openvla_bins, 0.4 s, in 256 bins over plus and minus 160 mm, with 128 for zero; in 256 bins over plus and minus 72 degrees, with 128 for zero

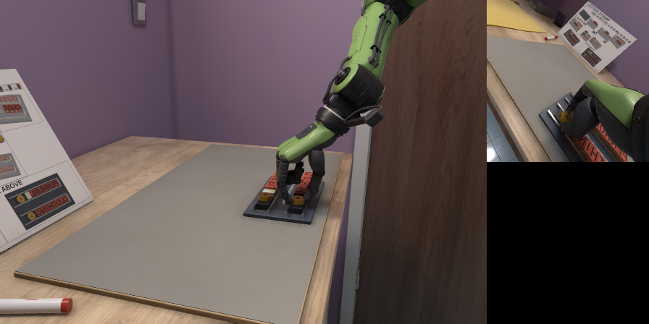R 100 65 743, 0 96 29, -99 3 -10, 8, tips 15 30 123, 15 63 125, 6 44 71, -10 40 63. Base. Camera 320, 0 -96 -29

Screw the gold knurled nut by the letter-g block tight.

128 128 127 128 195 147 0 127 121 130 127 134 132 128 128 124 128 129 124 128 128 128
